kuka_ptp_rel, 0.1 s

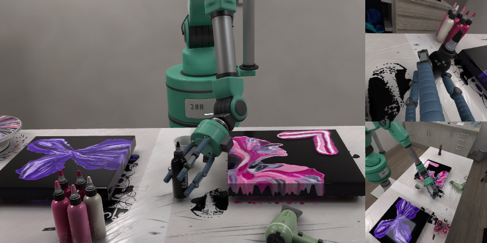R joints -11 31 32 90 54 -49 -82, 926 -4 62, 80 -46 -39, 4 -60 80, 60. Torso joints 152. Camera 1948 148 640, -92 -12 -37, -11 99 -6

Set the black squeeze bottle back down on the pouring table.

PTP_REL {A1 0.03, A2 0.00, A3 0.05, A4 0.02, A5 -0.09, A6 -0.04, A7 0.11}
GRIP(51.8)
